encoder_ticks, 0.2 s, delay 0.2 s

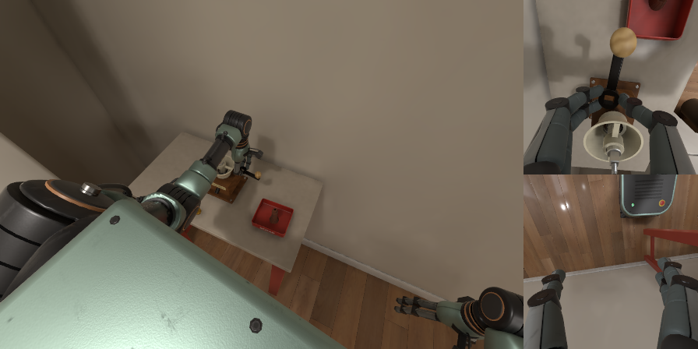R joints -9 21 116 22 -106 -81, 365 -312 169, 0 0 -100, 0 100 0, 126, tips 0 -75 146, 12 74 147, -12 74 147. L joints 22 19 73 17 -96 5, 531 382 150, 0 1 -100, -98 -17 0, 19, tips 0 18 145, 12 -18 146, -12 -19 146. Torso joints 916. Base. Head 32 54. Camera 116 38 848, 50 31 -81, 52 -85 0
1949,2288,3370,2295,845,1132,126,0,-75,146,12,74,147,-12,74,147,2304,2265,2883,2246,952,2100,19,0,18,145,12,-18,146,-12,-19,146,916,0,0,2048,2407,2661

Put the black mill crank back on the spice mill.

1949,2288,3370,2295,845,1132,126,0,-75,146,12,74,147,-12,74,147,2292,2399,2974,2385,870,2116,5,0,-1,137,12,-4,141,-12,-3,140,916,0,0,2048,2406,2661
